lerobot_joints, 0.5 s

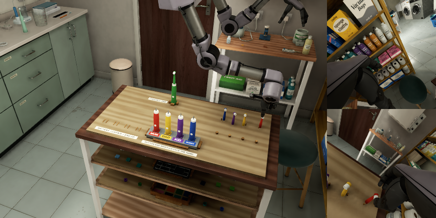R joints 18 -7 65 35 -81 -89, 468 -95 114, 0 6 -100, 7 100 6, 31, tips 15 24 124, 23 70 125, 5 69 125, -11 40 66, -27 38 60. L joints 24 2 120 2 -107 1, 520 278 461, 0 0 -100, -100 0 0, 96, tips 15 12 123, 26 -105 124, 5 -106 125, -16 -106 122, -40 -102 103. Torso joints 781. Base. Camera 387 -1355 953, -28 77 -58, 94 34 0
{"right_j1.pos": 18.3, "right_j2.pos": -6.7, "right_j3.pos": 64.8, "right_j4.pos": 34.6, "right_j5.pos": -80.7, "right_j6.pos": -89.1, "right_grip.pos": 32, "right_thumb_x.pos": 15.0, "right_thumb_y.pos": 23.5, "right_thumb_z.pos": 124.3, "right_index_x.pos": 22.5, "right_index_y.pos": 69.8, "right_index_z.pos": 125.2, "right_middle_x.pos": 5.0, "right_middle_y.pos": 69.4, "right_middle_z.pos": 125.3, "right_ring_x.pos": -11.3, "right_ring_y.pos": 40.2, "right_ring_z.pos": 66.3, "right_little_x.pos": -27.0, "right_little_y.pos": 37.6, "right_little_z.pos": 60.0, "left_j1.pos": 24.3, "left_j2.pos": 2.0, "left_j3.pos": 119.8, "left_j4.pos": 2.0, "left_j5.pos": -107.1, "left_j6.pos": 1.0, "left_grip.pos": 100, "left_thumb_x.pos": 15.0, "left_thumb_y.pos": 12.0, "left_thumb_z.pos": 123.1, "left_index_x.pos": 25.9, "left_index_y.pos": -105.4, "left_index_z.pos": 124.4, "left_middle_x.pos": 5.0, "left_middle_y.pos": -106.2, "left_middle_z.pos": 125.3, "left_ring_x.pos": -16.1, "left_ring_y.pos": -106.3, "left_ring_z.pos": 121.7, "left_little_x.pos": -39.7, "left_little_y.pos": -102.0, "left_little_z.pos": 103.2, "t1.pos": 781.4, "forward.pos": 0.0, "left.pos": 0.0, "turn_left.pos": 0.0}

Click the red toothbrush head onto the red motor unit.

{"right_j1.pos": 20.1, "right_j2.pos": -6.2, "right_j3.pos": 57.3, "right_j4.pos": 36.0, "right_j5.pos": -75.6, "right_j6.pos": -92.9, "right_grip.pos": 33, "right_thumb_x.pos": 14.9, "right_thumb_y.pos": 23.5, "right_thumb_z.pos": 124.5, "right_index_x.pos": 22.5, "right_index_y.pos": 69.3, "right_index_z.pos": 125.3, "right_middle_x.pos": 5.0, "right_middle_y.pos": 68.7, "right_middle_z.pos": 124.9, "right_ring_x.pos": -11.3, "right_ring_y.pos": 40.5, "right_ring_z.pos": 66.5, "right_little_x.pos": -27.0, "right_little_y.pos": 37.6, "right_little_z.pos": 60.3, "left_j1.pos": 24.3, "left_j2.pos": 2.1, "left_j3.pos": 119.8, "left_j4.pos": 2.1, "left_j5.pos": -107.1, "left_j6.pos": 1.1, "left_grip.pos": 100, "left_thumb_x.pos": 15.0, "left_thumb_y.pos": 12.0, "left_thumb_z.pos": 123.1, "left_index_x.pos": 25.9, "left_index_y.pos": -105.4, "left_index_z.pos": 124.4, "left_middle_x.pos": 5.0, "left_middle_y.pos": -106.2, "left_middle_z.pos": 125.3, "left_ring_x.pos": -16.1, "left_ring_y.pos": -106.3, "left_ring_z.pos": 121.7, "left_little_x.pos": -39.7, "left_little_y.pos": -102.0, "left_little_z.pos": 103.2, "t1.pos": 781.4, "forward.pos": -0.1, "left.pos": 0.0, "turn_left.pos": 0.0}
